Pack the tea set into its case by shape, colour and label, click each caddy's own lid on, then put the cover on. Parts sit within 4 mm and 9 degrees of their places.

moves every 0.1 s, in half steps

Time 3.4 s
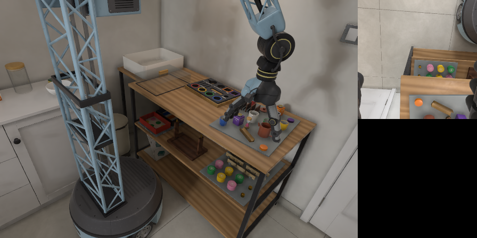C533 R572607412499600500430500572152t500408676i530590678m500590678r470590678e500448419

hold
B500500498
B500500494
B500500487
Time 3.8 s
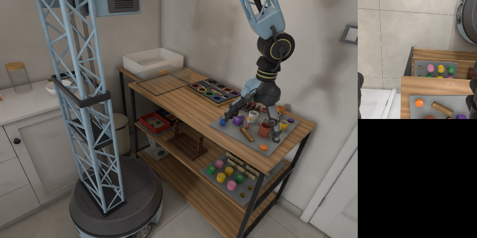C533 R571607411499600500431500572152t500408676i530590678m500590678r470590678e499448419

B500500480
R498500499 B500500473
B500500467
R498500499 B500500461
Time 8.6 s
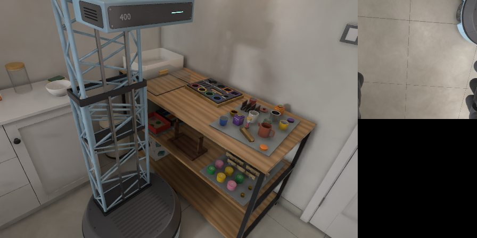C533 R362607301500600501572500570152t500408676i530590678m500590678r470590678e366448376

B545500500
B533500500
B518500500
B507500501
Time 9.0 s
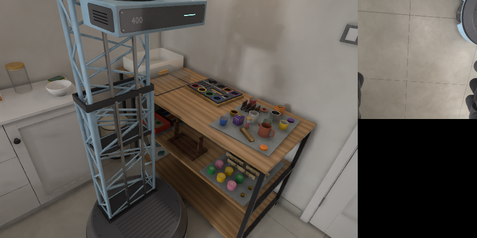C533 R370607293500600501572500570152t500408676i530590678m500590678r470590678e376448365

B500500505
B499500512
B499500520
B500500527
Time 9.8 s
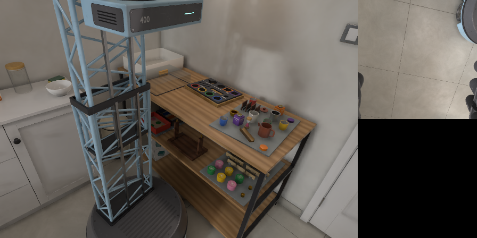C533 R394607282500600501560500580152t500408676i530590678m500590678r470590678e388448356

B500500556
R503498500 B500500561
B500500566
B500500570
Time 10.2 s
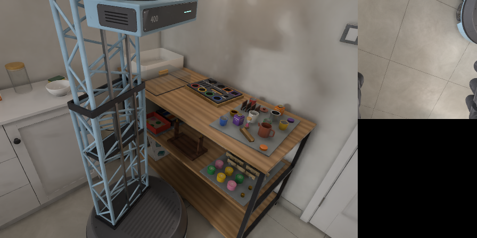C533 R425607275500600501546500589152t500408676i530590678m500590678r470590678e405448346

B500500574
B500500578
B500500581
R502500501 B500500583
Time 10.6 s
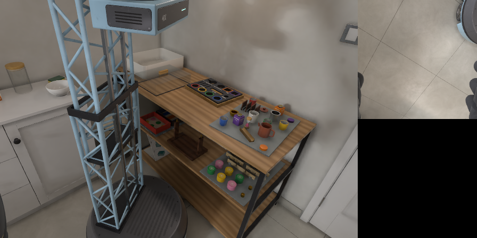C533 R465607272500600501526500597152t500408676i530590678m500590678r470590678e429448338

B500500585
B500500587
B500500588
B500500588
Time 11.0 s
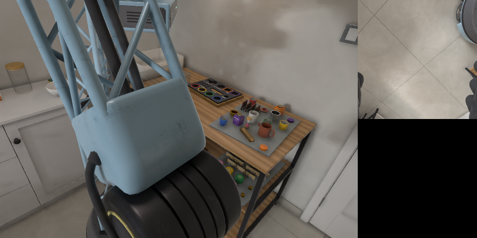C533 R508607280499600500502500600152t500408676i530590678m500590678r470590678e458448335

B500500587
B500500587
B500500586
B500500584
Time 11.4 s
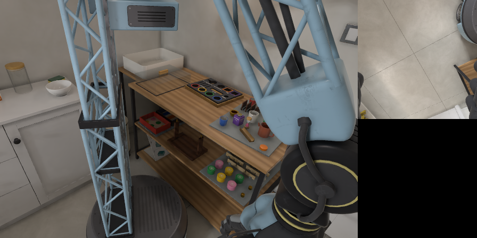C533 R548607298499600500478500597152t500408676i530590678m500590678r470590678e486448340

B500500581
B500500578
B500500575
B500500572
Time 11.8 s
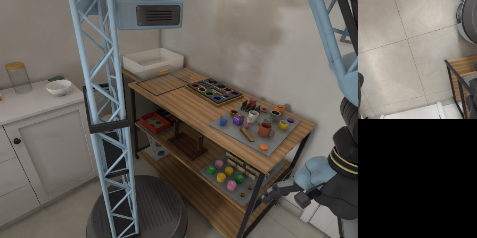C533 R579607322499600500457500590152t500408676i530590678m500590678r470590678e510448349

B500500568
B500500563
R498500499 B500500557
B500500552
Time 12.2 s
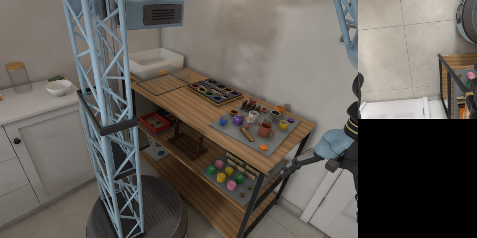C533 R600607345499600500442500582152t500408676i530590678m500590678r470590678e528448361

B500500547
B500500541
R498498499 B500500534
B500500528
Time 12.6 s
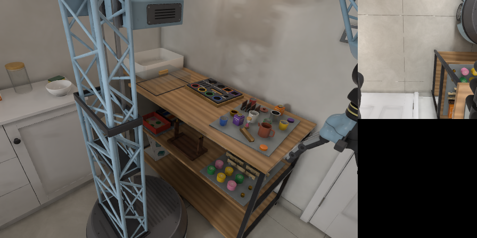C533 R610607361499600500434500575152t500408676i530590678m500590678r470590678e538448370

B500500521
B500500515
R498500499
hold
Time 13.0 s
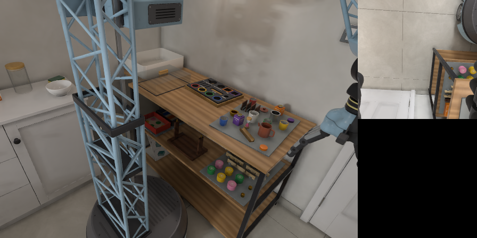C533 R614607367499600500431500573152t500408676i530590678m500590678r470590678e542448374

hold
hold
hold
R499500504
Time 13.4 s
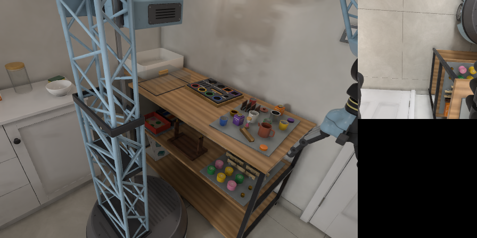C533 R613607366499600500431500573152t500408676i530590678m500590678r470590678e541448374

R496500526
R494498556499500502500
R495498593497500503500
R492498620496498505500
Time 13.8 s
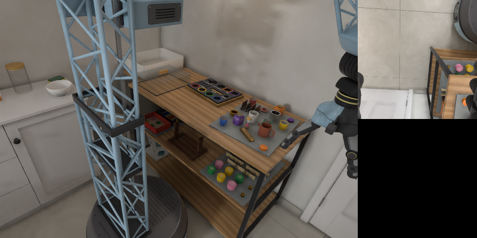C533 R612607379498600499431500573152t500408676i530590678m500590678r470590678e545445379

R492498635495498506500
R489498636495498506500
R491500637495500506500
R489500636495500506500
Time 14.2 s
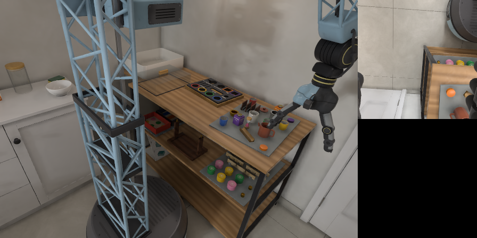C533 R610607406495600495431500572152t500408676i530590678m500590678r470590678e557437398

R490500638494498508500e556482603
R490498638494498508500e551486604
R490498638495498509500
R488500637495500509500
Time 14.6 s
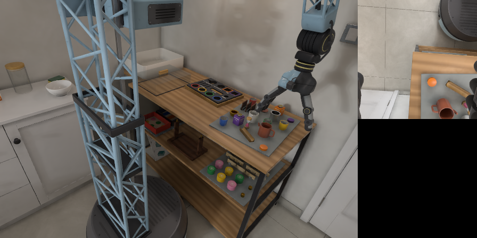C533 R607607433490599490430500571152t500408676i530590678m500590678r470590678e568433420

R489500636494500508500
R488500637495498506500
R490498638495498506500
R488498637495498506500
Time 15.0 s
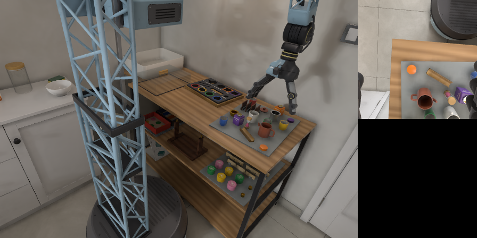C533 R604607460487598486430500571152t500408676i530590678m500590678r470590678e574433441

R491500637495498506500
R489500636495498506500
R490500626498500506500
R489500612498500506500
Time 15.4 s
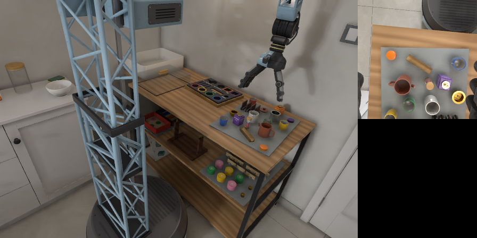C533 R601607486483597483429500571152t500408676i530590678m500590678r470590678e578435461

R493500586
R495498561
R498500530500500500500
R499500510
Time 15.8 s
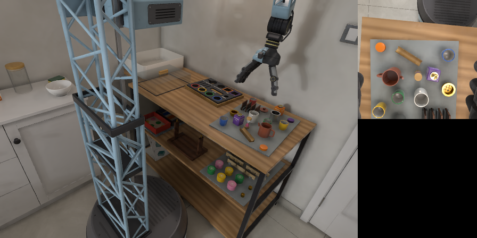C533 R600607497482597482429500570152t500408676i530590678m500590678r470590678e578437470

hold
hold
hold
R498498499e499502492
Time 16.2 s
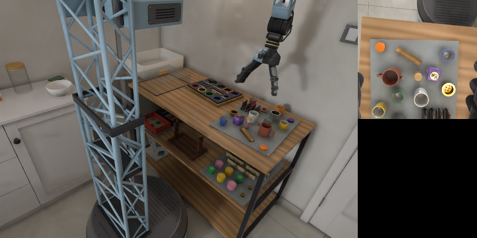C533 R600607497482597482429500570152t500408676i530590678m500590678r470590678e578437470

Re498502493
hold
Re495504496
Re492506494
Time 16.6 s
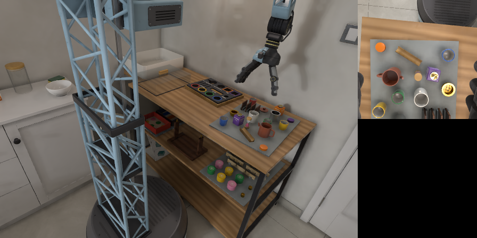C533 R600607497482597482429500570152t500408676i530590678m500590678r470590678e578437469

R500498500e490508494
Re490506494
Re490508494
Re488510492
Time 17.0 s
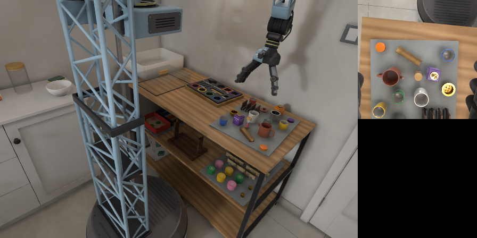C533 R600606496482597482429500570152t500408676i530590678m500590678r470590678e576438467

Re485510493
Re485512493
Re484512491
Re482512490
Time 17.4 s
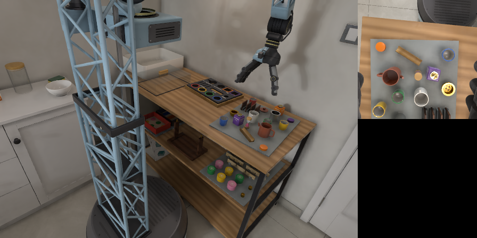C533 R600606497482597482429500570152t500408676i530590678m500590678r470590678e573440466

Re482514490
R500498500e481514492
Re481516492
Re479516490
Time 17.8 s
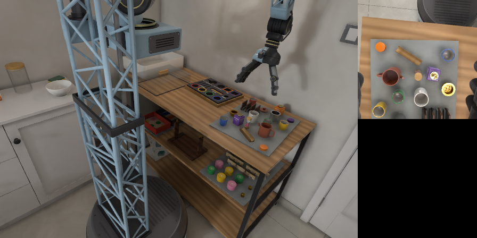C533 R600606496482597482429500570152t500408676i530590678m500590678r470590678e569443464

Re479516490
Re478516492
Re478518492
Re478518492
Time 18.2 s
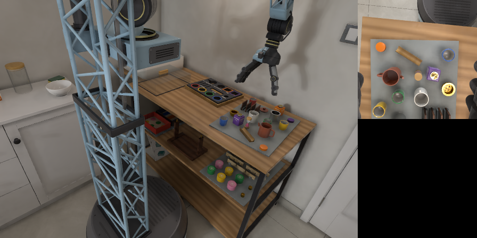C533 R601606496482597482429500570152t500408676i530590678m500590678r470590678e564446462

Re478518492
Re480518493
Re480518493
Re478518495
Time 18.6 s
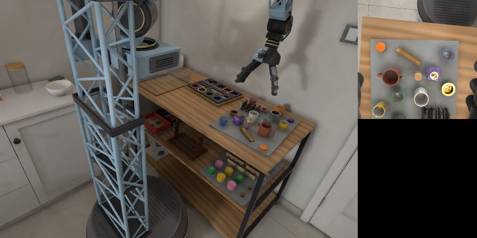C533 R600606496482597482429500570152t500408676i530590678m500590678r470590678e560449460

R500500500e478520495
Re478520495
Re478520495
Re478522495
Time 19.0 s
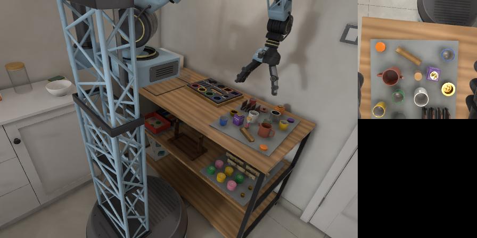C533 R600606497482597482429500570152t500408676i530590678m500590678r470590678e555453459

Re478522495
Re477522496
Re477522496
Re481520497
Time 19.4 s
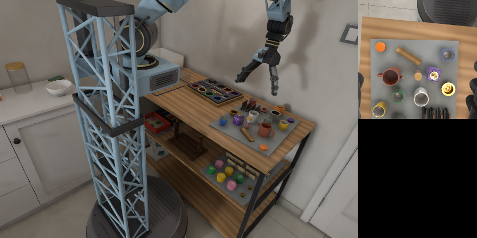C533 R600606497482597482429500570152t500408676i530590678m500590678r470590678e551457458

Re486516498
Re490514499
R500502500e491512498
Re493510499
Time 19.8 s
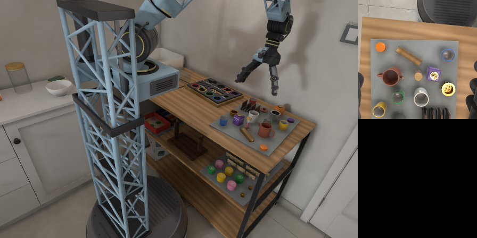C533 R600606496482597482429500570152t500408676i530590678m500590678r470590678e548459457

hold
hold
Re500504500
hold
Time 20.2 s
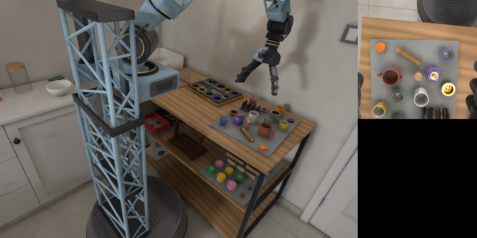C533 R600607496482597482429500570152t500408676i530590678m500590678r470590678e547460457

hold
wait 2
Ri500501500r500501500
Ri500508497r500508497
Ri500517491r500517491
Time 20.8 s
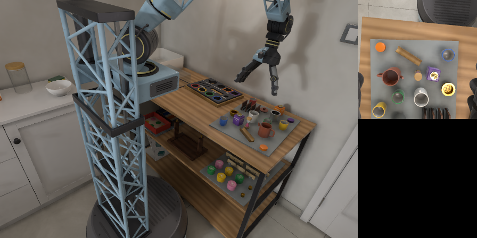C533 R600607496482597482429500570152t500408676i530595677m500590678r470595677e547460457

Ri500528483r500528483
Ri500523485r500523485
Ri500517488r500517488
Ri500508493r500508493
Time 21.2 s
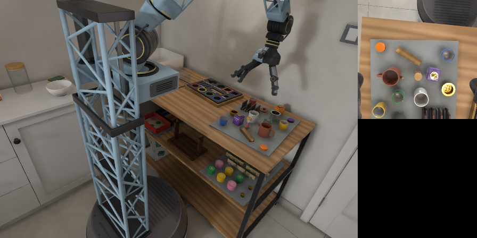C533 R600607496482597482429500570152t500407676i530622660m500590678r470622660e547460457

hold
hold
R506516518501482498500t500503500m500498500
R512532539504462495500t500506500m500494500
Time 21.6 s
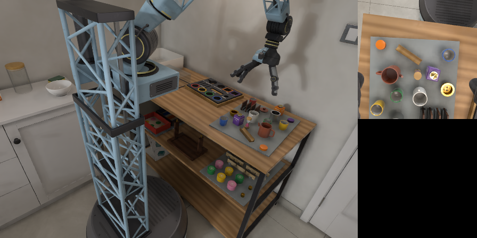C533 R601608498484597481424500565152t500409676i530624657m500589678r470624657e548461458

R516548558507446495500t500509500m500491500
R519550564508440494500t500510500m500490500
R521554565510436495500t500510499m500490499
R524554568512434495500t500509499m500490499
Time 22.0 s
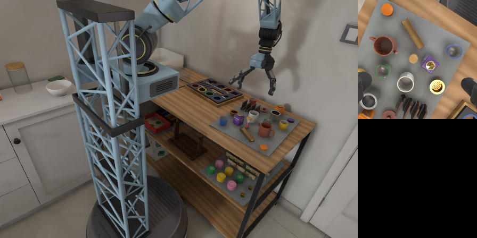C533 R605619511494598482404499528130t500421676i530624657m500575678r470624657e555467462

R524556568511434496500t500507500m500490500
R524556565511434496500t500506500m500490500
R522556566511436499500t500506500m500489500
R522556566513436500500t500507500m500489500e546562495
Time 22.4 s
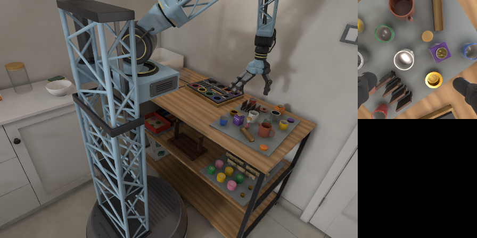C533 R610630525501599489402499483110t500429676i530624657m500562678r470624657e564477464

R524554565513436500500t500508500m500489500e549568492
R524554565512434502500t500508499m500489500
R525554566510434503500t500509500m500489500
R525558566510438503500t500509500m500489500
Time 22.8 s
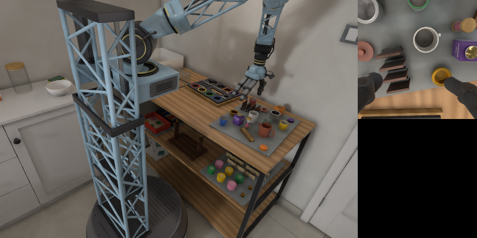C533 R615641538501600496420499441088t500438676i530624657m500549678r470624657e574492464

R525558566507454504500t500509500m500495500
R522558564506470502500t500509500m500496500
R517552551t500509500
R510542532t500509500m500498500
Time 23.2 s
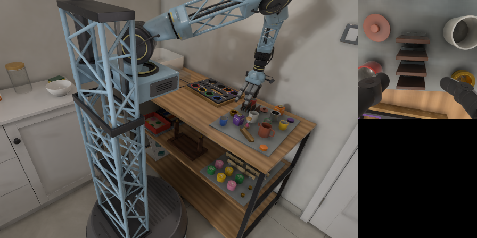C533 R618652550499600499432499426073t500448676i530624657m500544678r470624657e581508469

R505524512501500498500t500503500m500494500
Rt500513498i500495504m500476495r500495504
R500500500t500502500i500501500m500501500r500501500
Rt500503500i500501499m500503501r500501499
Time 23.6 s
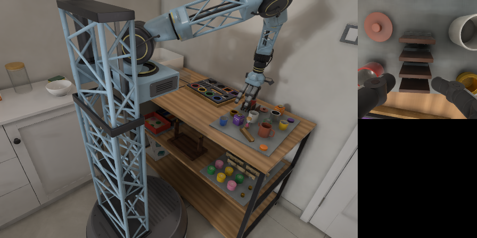C533 R619654551500600500432500426056t500455676i530623658m500534677r470623658e582510471

Rm500512502
hold
R500502500m500504500
R500516503
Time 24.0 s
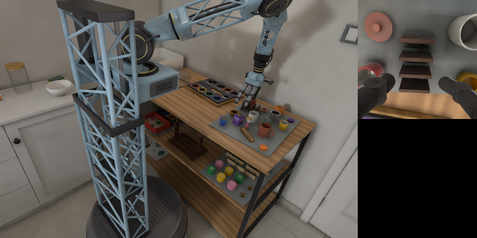C533 R619654551500600500432500426064t500455676i530624657m500542678r470624657e582510471

R502530507
R500538506
R502532501
R501520498
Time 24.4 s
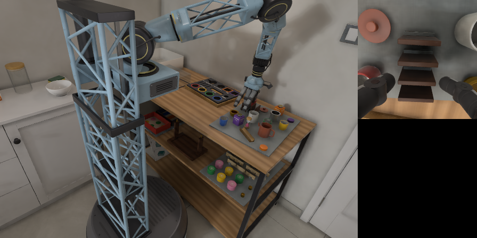C533 R619661552500600500432500426065t500455676i530624657m500543678r470624657e583514473

hold
hold
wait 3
Rt500503500m500497500
Rt500507500m500493500
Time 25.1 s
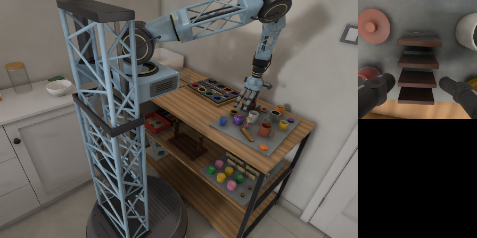C533 R619662552500600500432500426064t500455676i530624657m500543678r470624657e584515473

Rt500506500m500490500
Rt500505500m500495500
Rt500501500m500499500
Rt500504499i500499502m500494498r500499502
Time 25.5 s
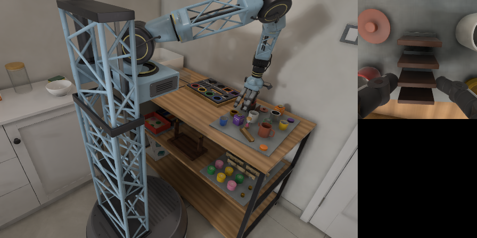C533 R619661552500600500432500426054t500460676i530624657m500537678r470624657e584515473

Rt500509498i500495504m500487497r500495504
Rt500512497i500493506m500481495r500493506
R500484500i500492506m500483496r500492506e498494493
R500460500t500512498i500492506m500482496r500492506e493478486
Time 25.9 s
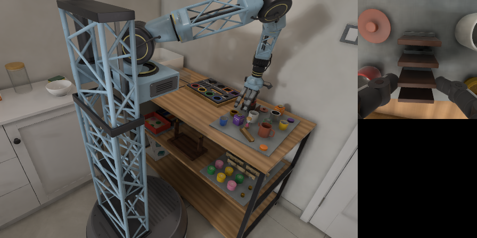C533 R619660552500600500432500426051t500461675i530617663m500535678r470617663e583515473

R495426506500502500500i500492506r500492506e483454486
R484398518500504500500i500492505r500492505e474434491
R465394544500504500500i500492505r500492505
R446412570500504500500i500492505r500492505
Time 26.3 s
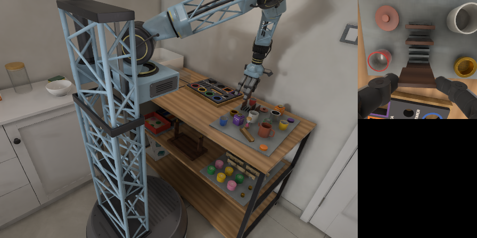C533 R615641557501600500431501428051t500461676i530607670m500535678r470607670e579503472

R428446594499504502500i500492505r500492505
R420476606499506502500i500492504r500492504
R415494609499506502500i500492504r500492504e487498583
R416498607500506500500
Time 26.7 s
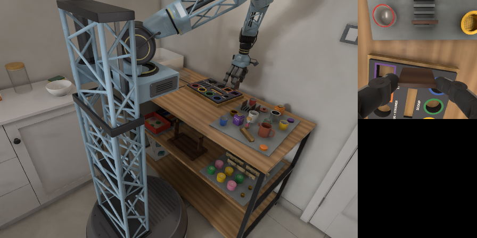C533 R598636577500600499428500431051t500461676i530598675m500535678r470598675e574498486

R416500607502506501500
R416498610502506501500
R415500609500506500500
R415500609500506500500e473512590
